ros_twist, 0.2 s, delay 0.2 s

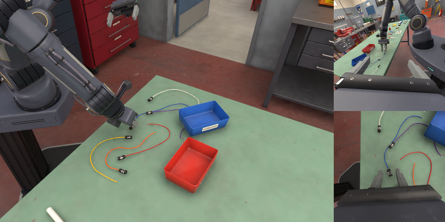R 386 -315 38, 36 40 -84, 75 -67 0, 36. L 408 93 247, -25 -93 -29, -88 34 -33, 110. Camera 360 -997 674, 17 73 -66, 98 -21 2

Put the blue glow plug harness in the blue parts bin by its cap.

right_twist: {linear: {x: 0.003, y: 0.002, z: -0.022}, angular: {x: 0.00, y: 0.02, z: 0.00}}
right_gripper: {position: 0.000}
left_twist: {linear: {x: 0.000, y: 0.000, z: 0.000}, angular: {x: 0.00, y: 0.00, z: 0.00}}
left_gripper: {position: 0.110}
